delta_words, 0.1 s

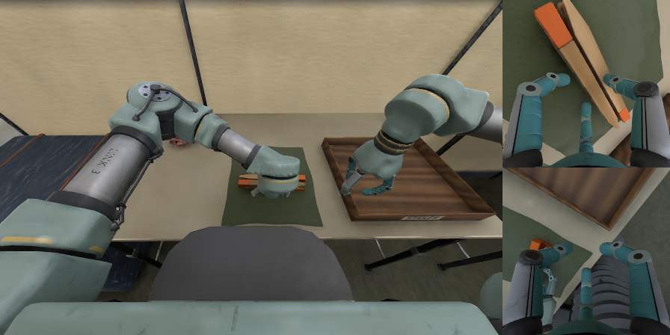R 283 387 255, 0 100 0, 0 0 -100, 47, tips 0 -32 147, 27 16 146, -27 16 146. L 60 490 326, 1 89 45, 2 -45 89, 58, tips 0 37 147, 31 -19 146, -31 -18 146. Base. Head 0 50. Camera 528, 0 77 64, 100 0 0

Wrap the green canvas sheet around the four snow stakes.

R left 7 down 4 near 3 open 1t500500500i500500500m500500500 L up 5 near 1 close 1t500500500i500500500m500500500 B500500500
